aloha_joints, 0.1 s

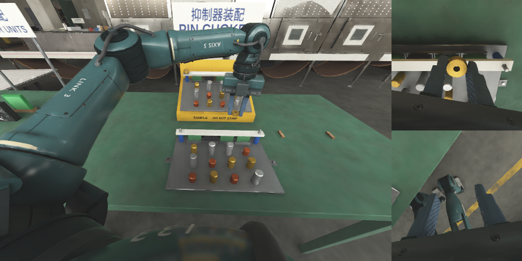R joints 138 70 -104 113 -63 112 63, 341 -330 1054, 0 0 -100, -30 -96 1, 50. L joints 110 15 -98 71 -71 94 63, 521 56 975, 0 0 -100, 13 -99 0, 27. Torso joints 280. Base. Head 23 40. Camera 108 33 1218, 71 30 -64, 39 -92 0
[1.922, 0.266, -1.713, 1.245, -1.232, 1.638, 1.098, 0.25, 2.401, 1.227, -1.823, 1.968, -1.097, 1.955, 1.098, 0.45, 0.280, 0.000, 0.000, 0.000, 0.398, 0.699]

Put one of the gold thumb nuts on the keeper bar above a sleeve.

[1.917, 0.117, -1.693, 1.113, -1.223, 1.649, 1.100, 0.00, 2.401, 1.228, -1.823, 1.968, -1.096, 1.954, 1.098, 0.45, 0.280, 0.000, 0.000, 0.000, 0.397, 0.699]
